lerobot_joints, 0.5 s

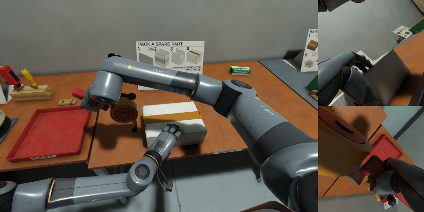R joints 68 31 -57 94 -136 59 94, 612 114 1066, 97 11 -22, -24 62 -74, 0, tips 30 72 98, 26 75 122, 6 31 74, -11 23 74. L joints 44 34 -93 107 -47 -45 105, 420 -159 903, 45 -47 -76, -54 54 -64, 88, tips 17 6 124, 28 -99 124, 6 -99 124, -17 -99 121. Torso joints 687. Base. Head -14 46. Camera 127 -19 1443, 68 -17 -72, -25 -97 0
{"right_j1.pos": 68.4, "right_j2.pos": 31.4, "right_j3.pos": -56.7, "right_j4.pos": 94.2, "right_j5.pos": -135.6, "right_j6.pos": 59.4, "right_j7.pos": 93.7, "right_grip.pos": 0, "right_thumb_x.pos": 30.3, "right_thumb_y.pos": 72.5, "right_thumb_z.pos": 98.0, "right_index_x.pos": 26.2, "right_index_y.pos": 75.5, "right_index_z.pos": 122.2, "right_middle_x.pos": 5.6, "right_middle_y.pos": 30.7, "right_middle_z.pos": 74.1, "right_ring_x.pos": -11.4, "right_ring_y.pos": 23.1, "right_ring_z.pos": 73.7, "left_j1.pos": 44.4, "left_j2.pos": 33.9, "left_j3.pos": -92.7, "left_j4.pos": 106.9, "left_j5.pos": -47.4, "left_j6.pos": -45.0, "left_j7.pos": 104.6, "left_grip.pos": 92, "left_thumb_x.pos": 16.7, "left_thumb_y.pos": 5.8, "left_thumb_z.pos": 123.6, "left_index_x.pos": 28.3, "left_index_y.pos": -98.7, "left_index_z.pos": 124.4, "left_middle_x.pos": 5.6, "left_middle_y.pos": -99.0, "left_middle_z.pos": 124.4, "left_ring_x.pos": -17.2, "left_ring_y.pos": -98.8, "left_ring_z.pos": 121.2, "t1.pos": 686.8, "forward.pos": 0.0, "left.pos": 0.0, "turn_left.pos": 0.0, "pan.pos": -14.3, "tilt.pos": 45.8}

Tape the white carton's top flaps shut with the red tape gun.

{"right_j1.pos": 67.2, "right_j2.pos": 43.3, "right_j3.pos": -44.7, "right_j4.pos": 102.2, "right_j5.pos": -124.7, "right_j6.pos": 57.3, "right_j7.pos": 94.8, "right_grip.pos": 0, "right_thumb_x.pos": 32.7, "right_thumb_y.pos": 91.4, "right_thumb_z.pos": 75.4, "right_index_x.pos": 25.1, "right_index_y.pos": 66.1, "right_index_z.pos": 120.9, "right_middle_x.pos": 5.6, "right_middle_y.pos": 32.3, "right_middle_z.pos": 71.0, "right_ring_x.pos": -11.4, "right_ring_y.pos": 22.4, "right_ring_z.pos": 72.1, "left_j1.pos": 44.7, "left_j2.pos": 33.7, "left_j3.pos": -93.0, "left_j4.pos": 106.3, "left_j5.pos": -45.2, "left_j6.pos": -44.9, "left_j7.pos": 103.8, "left_grip.pos": 77, "left_thumb_x.pos": 16.9, "left_thumb_y.pos": 5.8, "left_thumb_z.pos": 123.6, "left_index_x.pos": 27.3, "left_index_y.pos": -94.0, "left_index_z.pos": 125.3, "left_middle_x.pos": 5.6, "left_middle_y.pos": -93.0, "left_middle_z.pos": 126.4, "left_ring_x.pos": -17.5, "left_ring_y.pos": -99.1, "left_ring_z.pos": 120.7, "t1.pos": 686.9, "forward.pos": 0.0, "left.pos": 0.0, "turn_left.pos": 0.0, "pan.pos": -14.3, "tilt.pos": 45.8}
